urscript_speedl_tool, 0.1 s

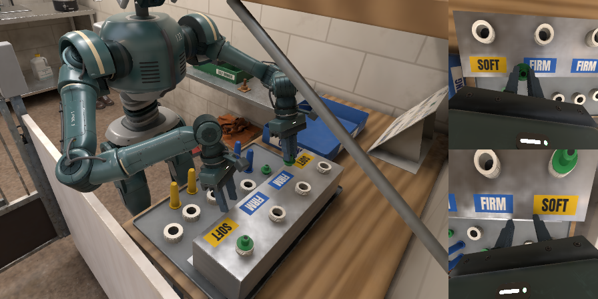R 37 545 528, 28 95 -15, -47 0 -88, 40. L 227 515 701, 20 94 -26, -80 0 -60, 18. Base. Camera 690, 3 58 81, 100 -5 0

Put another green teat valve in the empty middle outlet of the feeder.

speedl(in_tool([-0.124, -0.201, 0.024, 0.13, 0.01, -0.42]), a=5) # right
rq_move(163) # right
speedl(in_tool([0.128, 0.081, 0.017, -0.06, 0.02, 0.19]), a=5) # left
rq_move(225) # left
set_base([0.000, 0.000, 0.00])
